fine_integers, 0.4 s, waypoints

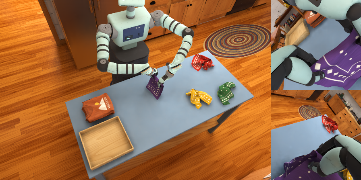R 437 17 978, -1 5 -100, -19 98 5, 0, tips 12 33 103, 17 46 105, 4 47 104. L 539 33 978, 0 3 -100, -18 98 3, 1, tips 14 -33 104, 19 -46 105, 3 -47 105. Base. Camera 1184 -519 2098, -50 26 -82, 42 91 3
43700,1747,97791,3009,-31230,-726,42,1166,3350,10312,1711,4641,10459,368,4663,10420,53891,3336,97769,2903,-31259,-486,79,1375,-3335,10353,1874,-4623,10517,314,-4724,10487,0,0,0

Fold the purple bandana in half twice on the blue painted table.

42690,6539,99001,2113,-31288,-1635,0,1491,5046,9610,1689,3488,9965,393,4262,10216,52857,7596,99014,2005,-31306,-1376,0,1479,-5053,9642,1684,-3297,9949,381,-4155,10219,2,-10,-1
